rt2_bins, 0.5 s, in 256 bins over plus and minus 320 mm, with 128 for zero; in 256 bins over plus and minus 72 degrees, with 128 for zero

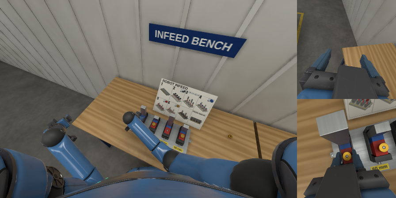R 500 49 85, 43 -25 -87, -50 -87 0, 35. L 392 508 265, 59 55 -60, 71 -70 5, 94. Base. Camera 104 -2 851, 61 -2 -79, -3 -100 0

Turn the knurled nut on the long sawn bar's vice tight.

0 128 128 128 128 128 224 159 128 128 128 128 128 128 0 128 128 128
